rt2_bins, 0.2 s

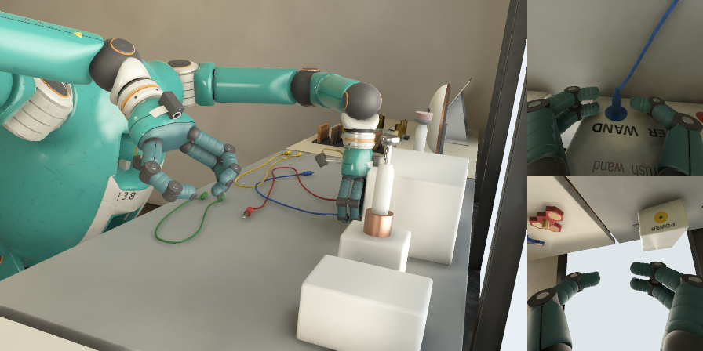R 509 -381 1003, 78 -25 -57, 30 95 1, 37, tips 0 -28 129, 12 27 130, -12 27 130. L 602 61 855, 8 -7 -99, 1 100 -7, 37, tips 0 28 129, 12 -27 131, -12 -27 130. Base. Camera 789 -924 1189, -35 90 -25, 92 38 8

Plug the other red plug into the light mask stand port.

0 128 128 128 128 128 128 181 128 128 128 128 128 128 128 128 128 122 128 137 128 128 127 180 128 128 128 128 128 128 128 128 128 128 128 128
